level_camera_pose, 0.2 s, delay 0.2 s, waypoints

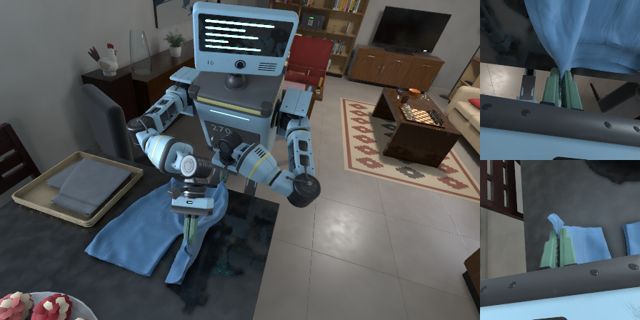R -85 619 426, -1 73 -68, -95 20 22, 3. L -2 710 794, -7 99 14, -95 -11 30, 6. Base. Camera 1610, 6 60 80, 100 -10 0
R479655356499573432405520522003 L500678449493599514405489530006 B500500500

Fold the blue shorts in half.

R474651358497573432405520525003 L496675449495599513405491530007
